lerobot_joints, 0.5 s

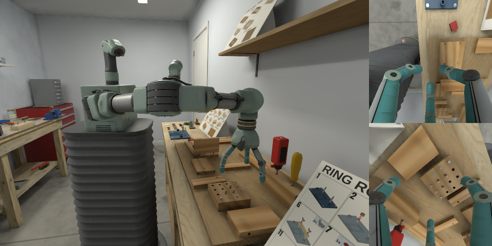R joints 101 42 -107 70 -110 102 53, 593 -339 158, -1 0 -100, -53 85 1, 135, tips 0 -75 147, 65 37 147, -65 38 147. L joints 104 58 -67 128 -120 146 57, 335 270 315, 0 0 -100, 78 63 0, 42, tips 0 29 146, 24 -14 146, -25 -15 147. Torso joints 405. Base. Camera 382 -923 462, 0 97 -22, 100 -1 -1
{"right_j1.pos": 101.4, "right_j2.pos": 41.6, "right_j3.pos": -106.9, "right_j4.pos": 70.0, "right_j5.pos": -110.1, "right_j6.pos": 101.6, "right_j7.pos": 52.9, "right_grip.pos": 95, "right_thumb_x.pos": 0.0, "right_thumb_y.pos": -75.5, "right_thumb_z.pos": 146.5, "right_index_x.pos": 65.4, "right_index_y.pos": 37.3, "right_index_z.pos": 146.9, "right_middle_x.pos": -65.3, "right_middle_y.pos": 37.9, "right_middle_z.pos": 146.9, "left_j1.pos": 104.3, "left_j2.pos": 57.6, "left_j3.pos": -66.6, "left_j4.pos": 127.8, "left_j5.pos": -119.7, "left_j6.pos": 146.5, "left_j7.pos": 57.4, "left_grip.pos": 29, "left_thumb_x.pos": 0.0, "left_thumb_y.pos": 29.5, "left_thumb_z.pos": 146.2, "left_index_x.pos": 24.3, "left_index_y.pos": -14.0, "left_index_z.pos": 146.1, "left_middle_x.pos": -24.7, "left_middle_y.pos": -14.8, "left_middle_z.pos": 146.9, "t1.pos": 405.3, "forward.pos": 0.0, "left.pos": 0.0, "turn_left.pos": 0.0}

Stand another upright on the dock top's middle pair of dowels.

{"right_j1.pos": 92.6, "right_j2.pos": 43.5, "right_j3.pos": -105.1, "right_j4.pos": 56.2, "right_j5.pos": -109.9, "right_j6.pos": 95.7, "right_j7.pos": 62.8, "right_grip.pos": 95, "right_thumb_x.pos": 0.0, "right_thumb_y.pos": -75.4, "right_thumb_z.pos": 146.5, "right_index_x.pos": 65.7, "right_index_y.pos": 37.4, "right_index_z.pos": 146.8, "right_middle_x.pos": -65.5, "right_middle_y.pos": 38.1, "right_middle_z.pos": 146.9, "left_j1.pos": 104.3, "left_j2.pos": 57.6, "left_j3.pos": -66.6, "left_j4.pos": 127.7, "left_j5.pos": -119.7, "left_j6.pos": 146.5, "left_j7.pos": 57.3, "left_grip.pos": 30, "left_thumb_x.pos": 0.0, "left_thumb_y.pos": 29.4, "left_thumb_z.pos": 146.2, "left_index_x.pos": 23.8, "left_index_y.pos": -13.9, "left_index_z.pos": 146.3, "left_middle_x.pos": -24.8, "left_middle_y.pos": -14.8, "left_middle_z.pos": 146.8, "t1.pos": 405.3, "forward.pos": 0.0, "left.pos": 0.2, "turn_left.pos": 0.0}
